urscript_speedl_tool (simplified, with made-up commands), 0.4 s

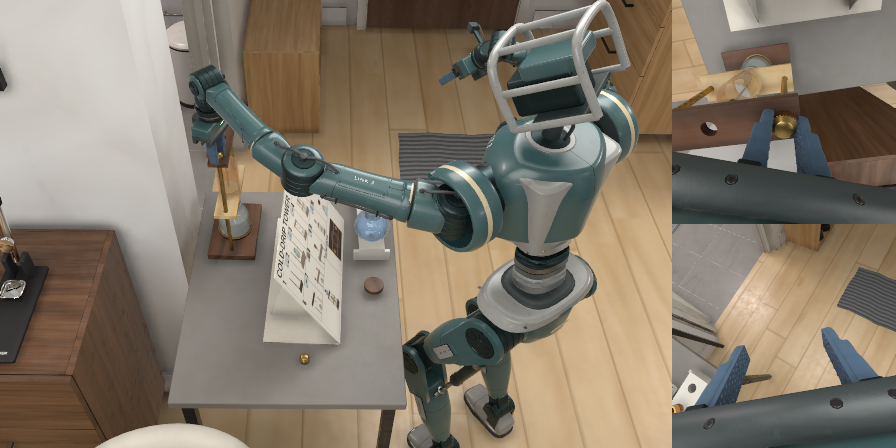R 353 1123 1597, -42 77 48, 76 0 66, 76. L -262 1081 1200, 0 100 0, -38 0 -93, 23. Base. Camera 1450, 1 74 67, 100 -2 0

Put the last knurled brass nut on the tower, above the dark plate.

right: speedl(in_tool([0.000, 0.000, 0.000, 0.00, 0.00, 0.00]), a=5)
right: rq_move(78)
left: speedl(in_tool([0.000, 0.000, 0.000, 0.00, 0.00, 0.00]), a=5)
left: rq_move(165)
set_base([0.000, 0.000, 0.000])
